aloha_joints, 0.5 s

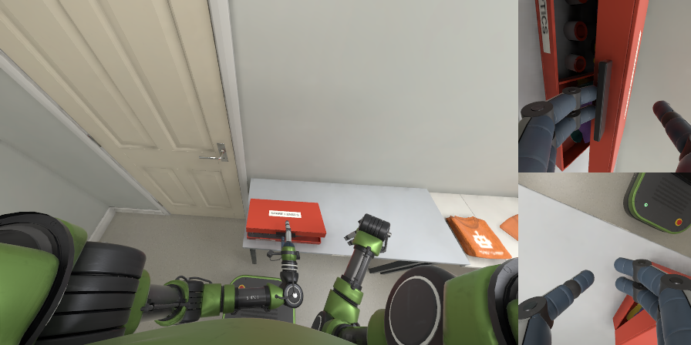R joints 29 -15 121 -17 -75 -147, 358 -396 127, -1 10 -99, -48 87 9, 21, tips 0 -20 145, 12 19 147, -12 18 147. L joints -82 -6 85 -96 -83 -78, 349 -97 117, 81 1 -59, 59 0 81, 59, tips 0 62 145, 12 -14 146, -12 -14 146. Torso joints 729. Base. Camera 104 5 926, 59 5 -81, 8 -100 0
[-1.428, -0.112, 1.485, -1.669, -1.457, -1.366, 0.47, 0.000, 0.062, 0.145, 0.012, -0.014, 0.146, -0.012, -0.014, 0.146, 0.503, -0.261, 2.108, -0.292, -1.309, -2.562, 0.17, 0.000, -0.020, 0.145, 0.012, 0.019, 0.147, -0.012, 0.018, 0.147, 0.729, 0.000, 0.000, 0.000]

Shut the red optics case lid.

[-1.454, -0.089, 1.380, -1.682, -1.494, -1.285, 0.46, 0.000, 0.061, 0.145, 0.012, -0.014, 0.146, -0.012, -0.014, 0.146, 0.503, -0.261, 2.107, -0.292, -1.309, -2.562, 0.17, 0.000, -0.021, 0.145, 0.012, 0.019, 0.147, -0.012, 0.019, 0.147, 0.729, 0.000, 0.000, 0.000]
